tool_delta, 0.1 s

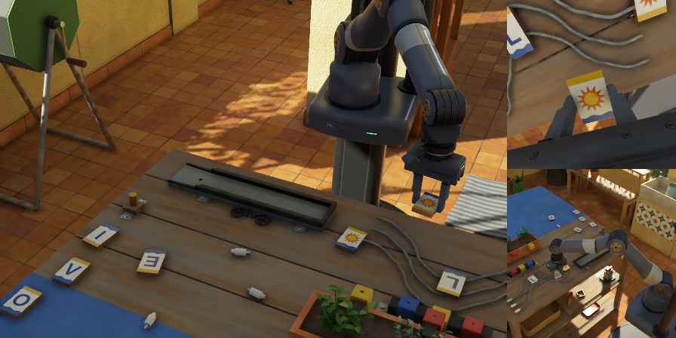R 373 867 1176, 1 100 -1, -83 1 56, 44. Base. Camera 962, 0 56 83, 100 0 0

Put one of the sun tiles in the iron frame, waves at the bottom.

R507548478500500519494 B500500500
